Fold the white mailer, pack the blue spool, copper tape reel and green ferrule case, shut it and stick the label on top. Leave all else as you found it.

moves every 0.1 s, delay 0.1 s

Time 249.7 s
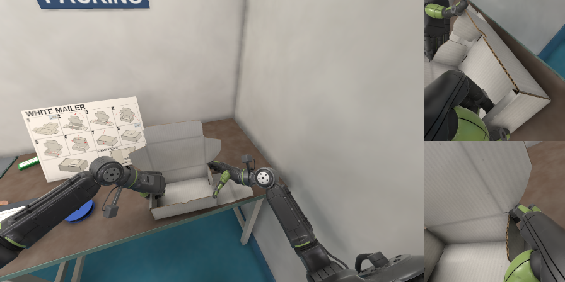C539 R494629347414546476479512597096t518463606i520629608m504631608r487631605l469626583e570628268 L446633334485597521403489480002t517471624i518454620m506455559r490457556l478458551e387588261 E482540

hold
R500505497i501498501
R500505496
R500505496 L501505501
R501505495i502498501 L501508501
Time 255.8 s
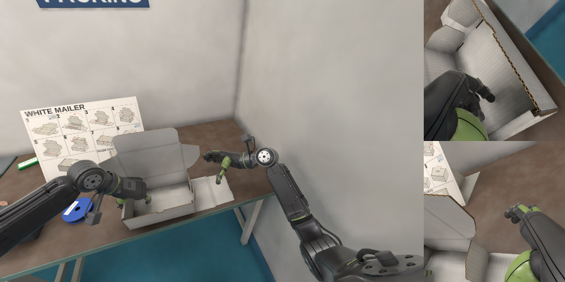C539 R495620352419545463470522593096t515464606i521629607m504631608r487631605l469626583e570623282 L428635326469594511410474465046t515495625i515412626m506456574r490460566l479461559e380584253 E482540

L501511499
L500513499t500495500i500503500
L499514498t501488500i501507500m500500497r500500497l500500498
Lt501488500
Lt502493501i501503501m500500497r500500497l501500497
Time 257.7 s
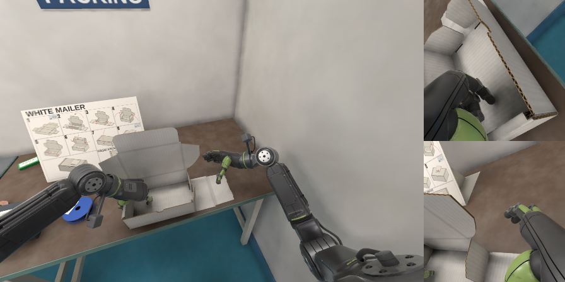C539 R495620353419545463470521593096t515464606i521629607m504630609r487631605l469625583e569623283 L429636328472595513409478465046t514498624i514416625m506456572r490460564l478461558e380585253 E482540

Rt500519514i495478515m501421478r501419488l506439519
Rt500518511i496481511m502435462r502424464l509419491
Rt502513507m502470467r504457456l507436462
Rt502507503l504472460
Rt500503501m500498494l501496478
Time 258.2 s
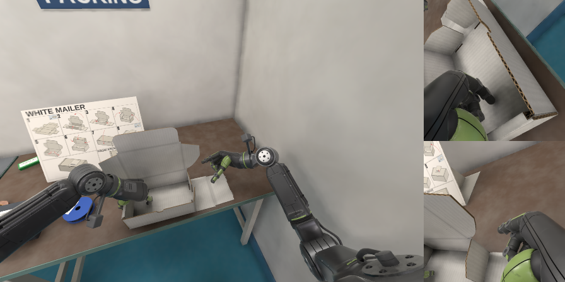C539 R495620353419545463470521593076t516485622i515606624m506546581r489542579l477543582e569623283 L429636328472595513409478465046t514497624i514416625m506456573r490460564l478461558e380585253 E482540

Rr500499494l502500494
Rl501500497e491503498 Lr500500501
Rt499500500m500500499r500500498e481507496
Rr500500499e476508495
Re475507496 Ll501500501
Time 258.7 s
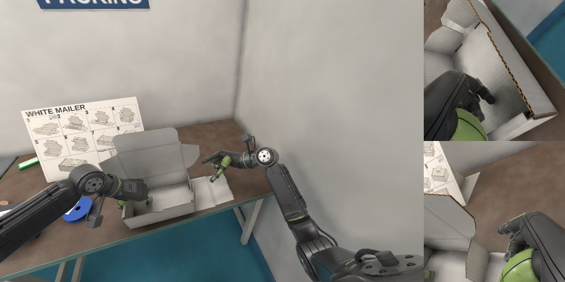C539 R495620353419545463470521593072t516488623i515606624m506544575r490540567l479539560e565625282 L429636328472595513409478465046t514498624i514416625m506456573r490460565l478461558e380585253 E482540

R500500501
hold
hold
hold
R502500500507493499500t500512502i500494502
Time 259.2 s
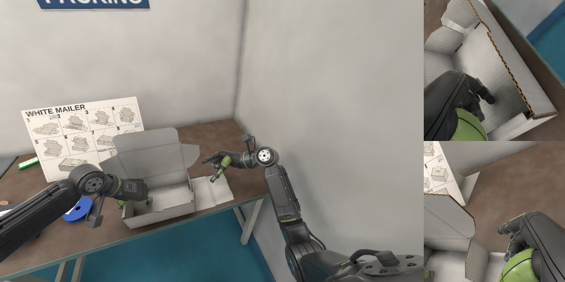C539 R495620353419545463470521593072t515488623i515606624m506544574r490540566l479539560e559626281 L429636328472595513409478465046t514497624i514416625m506456573r490460565l479461559e380585253 E482540

R504501499514486497500t500516500i500488502e505496508
R505502499516484496500t500515498i500488501
R505502499517484497500t500511492i500489497
R505502499517484497500t501512486i500490491
R504502498516484496500t501510486i501487483
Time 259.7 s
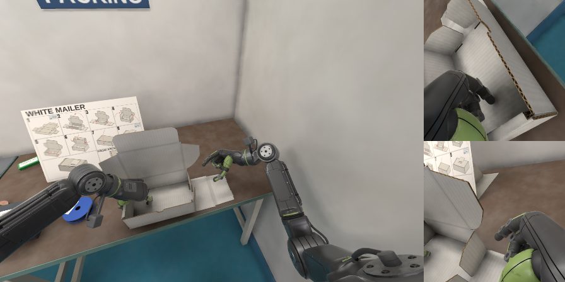C539 R498621352430558458450503587047t515506621i515591625m506544574r490540566l479539560e562624285 L429636328472595513409478465046t514497624i514416625m506456573r490460565l479461559e380585253 E482540

R504501498516483496500t501511489i501489485
R504501499517483497500i501490491
R504501498517484497500t500508497i499500502m500500499
R504501498516484497500t500512497i500494499m500500497r500500498l500501498
R504502498516484497500t500501500i501496498m500500499r500500499l500501500
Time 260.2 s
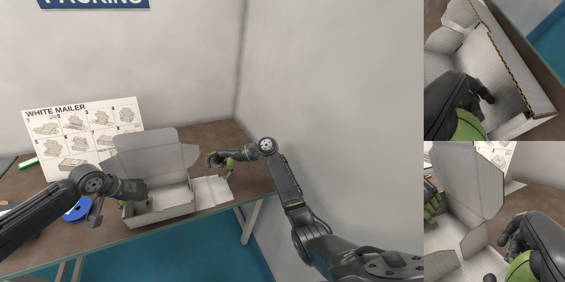C539 R501623351448575460426483565023t517521606i516575609m506544574r490540566l479539560e566620290 L429636328472595513409478465046t514497624i514416625m506456573r490460565l479461559e380585253 E482540

R504502498516484496500t500506498i502487493m500500498r500501498l500501498
R504502497516484496500t500494502i500501500m500500502r500500501l500500501
R504502497517484497500
R504503497517484497500
R505503497516484496500
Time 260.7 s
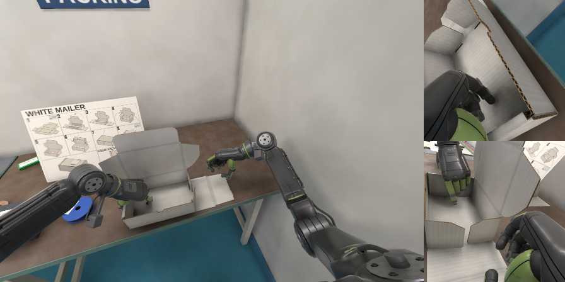C539 R504625349465590474408473528020t517523606i517572608m506544574r490540566l478539559e569616295 L429636328472595513409478465046t514497624i514416625m506456573r490460565l479461559e380585253 E482540

R505504497516483496500t500499500
R505505497516483497500
R506507497516484497500
R507509497516484497500
R508517497515485497500
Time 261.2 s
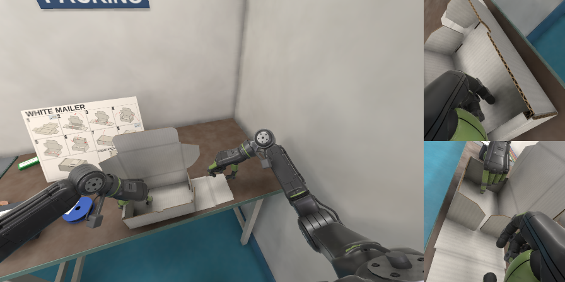C539 R507627348476597492403476494022t517521607i517573608m506544574r490540566l478539559e571615296 L429636328472595513409478465046t514497624i514416625m506456573r490460565l479461559e380585253 E482540

R510524499513488497500
R509528501508493498500
R507527502
R504516501
R501505501
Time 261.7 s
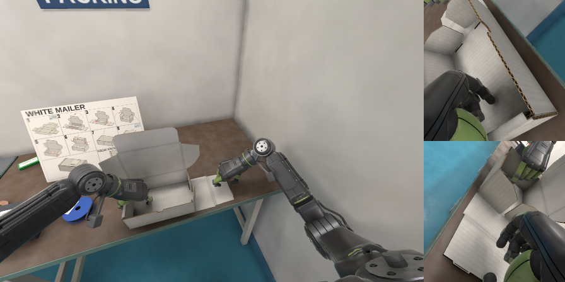C539 R512640348481598506405483473022t517521607i517573608m506544574r490540566l478539559e575616292 L429636328472595513409478465046t514497624i514416625m506456573r490460565l479461559e380585253 E482540

R500500501
hold
hold
R499503501
R498507501499500501500
R498509500
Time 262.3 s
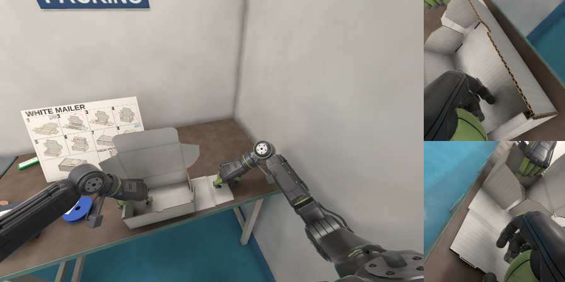C539 R512642349481598506405483473022t517521607i517573608m506544574r490540566l478539559e575616292 L429636328472595513409478465046t514497624i514416625m506456573r490460565l479461559e380585253 E482540

R498508500
R498506500
R498505500
Re495503498
hold
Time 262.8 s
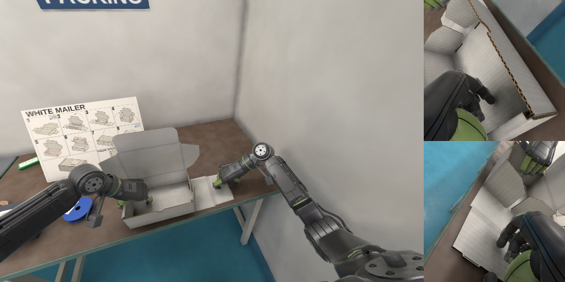C539 R512644349481598506405483473022t517522605i517573608m506544574r490540566l478539559e573617292 L429636328472595513409478465046t514497624i514416625m506456573r490460565l479461559e380585254 E482540

hold
R495502499
R492500498t500499502
R492500498t500499502
R493501498
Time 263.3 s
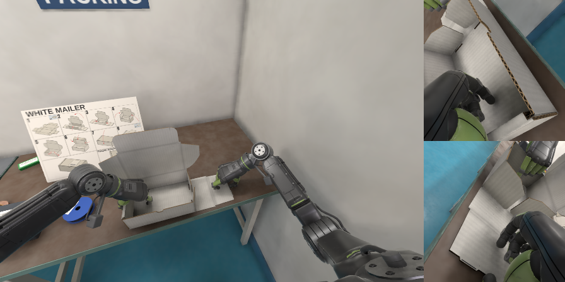C539 R511643348481598506405483473024t517519607i517573608m506544574r490540566l478539559e572617291 L429636328472595513409478465046t514497624i514416625m506456573r490460565l479461559e380585253 E482540

Rt499502500
R494502499t499503499
Rt499504499
hold
Rt499506499
Rt499506498
R494502499t499507498
R493500498
R492498498t499508498
R492496498499499502500t499509497
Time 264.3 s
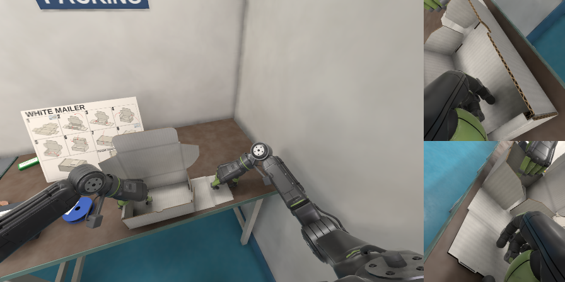C539 R510643348481598506405483473026t517518607i517573608m506544574r490540566l478539559e572617291 L428636328472595513409478465047t514498624i514416625m506456573r490460565l479461559e380585253 E482540

R492494498499499503500 L498512498
R491491498499499504500t499511496
R490488497499499505500
R488485497498498507500t499512495
R485484496497498509500
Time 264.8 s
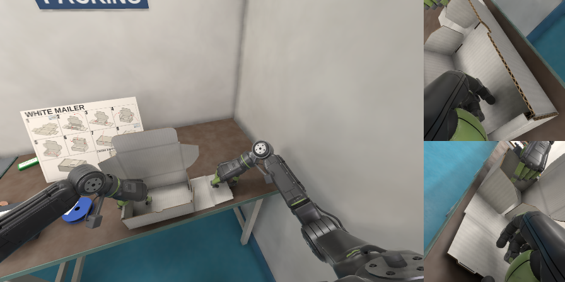C539 R509640348477597504406479473026t517517608i517573608m506544574r490540566l478539559e571617292 L428636328472595513409478465047t514498624i515416625m506456573r490460565l479461559e379585253 E482540

R483485495497498511500t500511496
R480487494496498512500
R478490493496497512500
R477494493496497511500t500506500
R478497494496498510500
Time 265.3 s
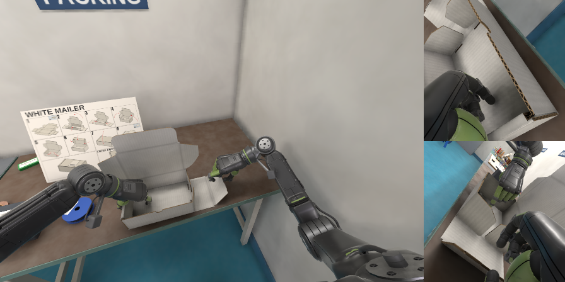C539 R504630347459591500412460472018t516526603i517573608m506544574r490540566l478539559e569618293 L428637328472595513409478465047t514498624i514416625m506456573r490460565l479461559e379585253 E482540

R481500495496499508500t501498503
R488502497t501494505
Rt501492506
Rt500493504
Rt500495503
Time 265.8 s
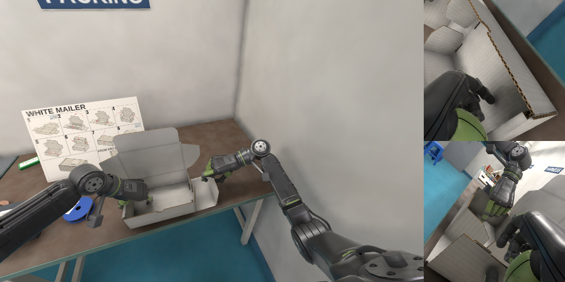C539 R497628344449586495418450473018t517525606i517573608m506544574r490540566l478539559e565620291 L429636328472595513409478466046t514497624i514416625m506456573r490460565l479461559e380585253 E482540

R499499500t500496501
hold
Rt500499499
Rt500500499
Rt500501499
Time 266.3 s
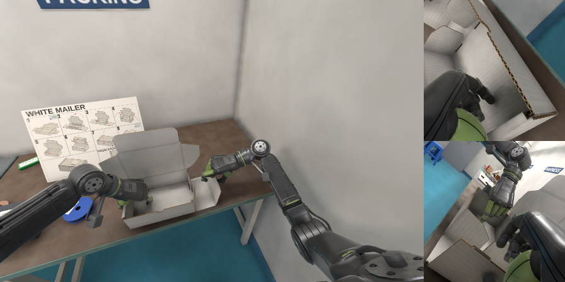C539 R497628344449586495418450473024t516519608i517573608m506544574r490540566l478539559e565620291 L429636328472595513409478465046t514497624i514416625m506456573r490460565l479461559e380585253 E482540

Rt500501499
Rt500501499
Ri500495500
R500501501501500499500
R501503501i501495500
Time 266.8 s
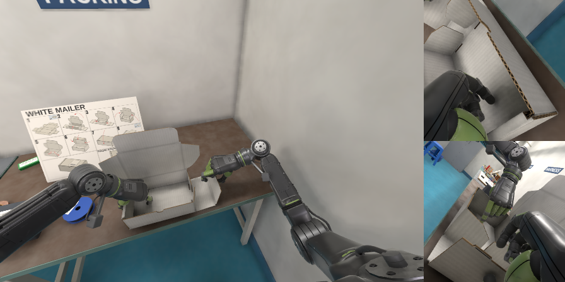C539 R497628344449586495418450473023t516520607i517572608m506544574r490540566l478539559e565620291 L429636328472595513409478465046t514497624i514416625m506456573r490460565l479461559e380585253 E482540

R502503501501500498500i501495500
R502503501501501497500i501495500
R502502502i500495500
R502502502500500498500i500495500
R502502502500500498500i500495500
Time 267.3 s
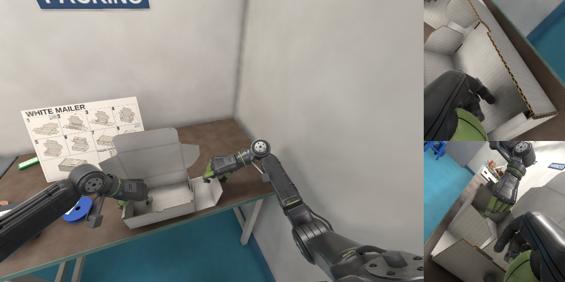C539 R498629345452588497416453472019t516520607i518564608m506544574r490540566l478539559e566619291 L429636328472595513409478465046t514497624i514416625m506456573r490460565l479461559e380585253 E482540

R502503501501500498500i501494500
R502503501501500498500i501494500
R502502501500500497500i501494500
R502502501500501497500i500494500
R502502501501501498500t500501500i500499499
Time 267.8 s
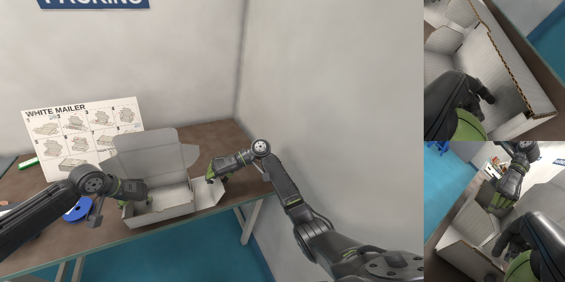C539 R500631345456590498414457472015t516520607i519556609m506544574r490540566l478539559e567619292 L429636328472595513409478465046t514497624i514416625m506456573r490460565l479461559e380585253 E482540

R502502502501500498500t500504499i500498497m500500499r500500499l501500499
R502502502t500508498i501495496m500500497r500500497l501500497
R501501501500500499500t501511497i502492495
Rm500500497r500500497
Rt501509498i501492497m500500497r500500497l501500498
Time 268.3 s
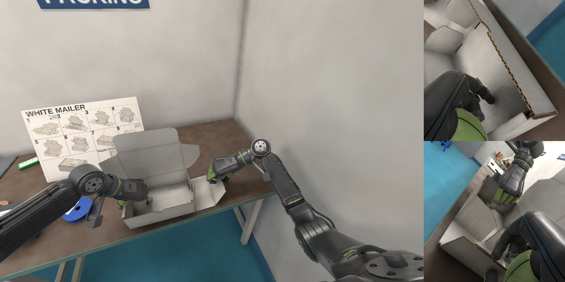C539 R501632346459591499413460472004t517527605i520549605m506544572r490540564l479539557e568618292 L429636328472595513409478465046t514497624i514416625m506456573r490460565l479461559e380585253 E482540

Rt502509498i501493498m500500497r500500497l501501498
Ri501491497m500500497r500500497l501501498
Rt501509496i502491495m500500497r500500497l500500498
Ri502490493m500500497l500500498
Rt501508494m500500497r500501498l500500498
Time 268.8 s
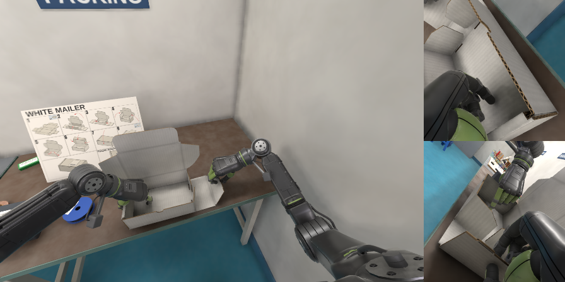C539 R501632346459591499412461472000t518533607i520547607m506544568r490540560l479540554e568618292 L429636328472595513409478465046t514498624i515416625m506456573r490460565l479461559e380585253 E482540

Rm500500497r500501498l500501498
hold
R499500500500500499500m500501498r500501499
R498498500502501493500
R495495499504502485500t500507494r499501499l500501499
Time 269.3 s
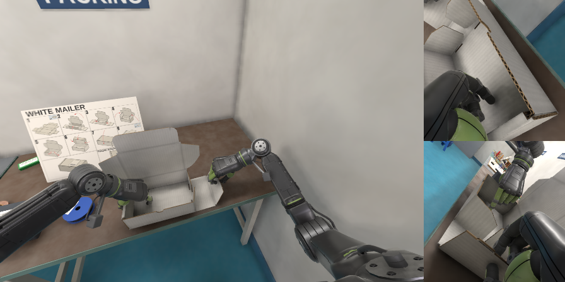C539 R501632346460591499412461472000t518533607i520547607m506545564r490541557l479541552e568618292 L429636328472595513409478465046t514498624i515416625m506456573r490460565l479461559e380585253 E482540

R493494498506502480500
R492495498506502479500t500506495i502491493r499501499
R489500497506503479500r500502499
R486506497506503479500
R483510496506502479500
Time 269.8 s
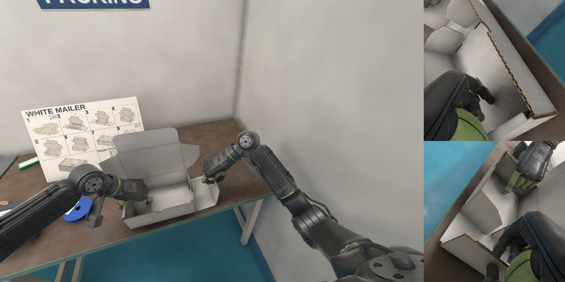C539 R498630345493599509404496474000t517534607i520547607m506546563r490542556l478542551e567614299 L429637328472595513409478465046t514497624i515416625m506456573r490460565l479461559e380585253 E482540

R480513495505502480500e473497511
R479516494505502482500
R480518495505502483500
R491507498501501494500
R503488501497499510500t500504496i503488490
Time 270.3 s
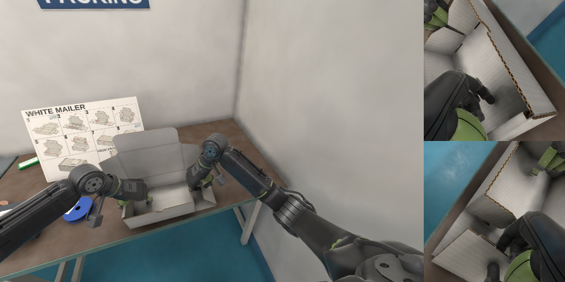C539 R490637343530594519408533479000t517534606i519550608m506546563r490543555l478542551e554611305 L429636328472595513409478465046t514497624i514416625m506456573r490460565l479461559e380585254 E482540

R505474501496498513500
R499468500498499506500
R487470496500499499500e492482518
R476475493500499497500e487478521
R470483491500500497500e482479518
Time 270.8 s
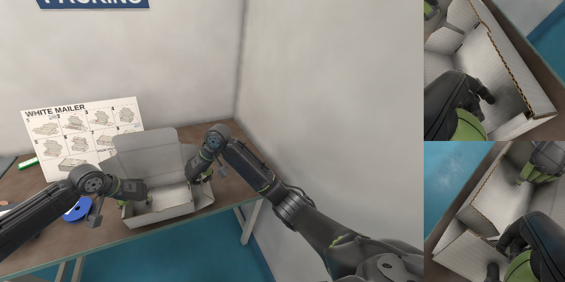C539 R488624342523596518406527478000t517534607i520549607m506545563r490543555l478542551e553605311 L429636328472595513409478465047t514498624i515416625m506456573r490460565l479461559e380585253 E482540

R467490490500500498500e476486512
R467495491500500499500
R468499491499499499500
R478500494499499500500t500503498i503485488e485493503
R491501498
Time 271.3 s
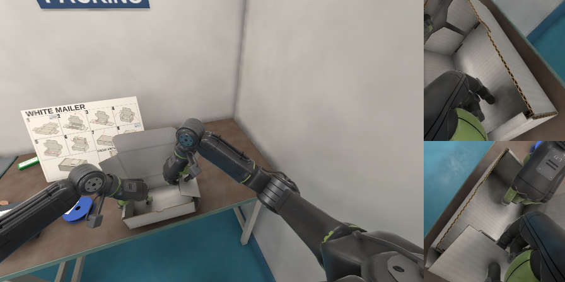C539 R472620338528594518408532479000t516534605i519552609m506545563r490543555l478542551e541599315 L429636328472595513409478465047t514498624i514416625m506456573r490460565l479461559e380585253 E482540

R506501502e510497503
R517500505e519498503
R523500507
R524501507499500501500
R523502506499500500500
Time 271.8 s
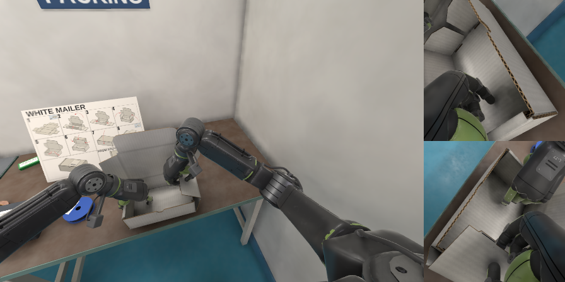C539 R476620339528594519407531479000t516534606i520551609m506545563r490543555l478542551e547598316 L429637328472595513409478465046t514497624i514416625m506456573r490460565l479461559e380585253 E482540

R521503506
R515503504499499500500
hold
hold
hold
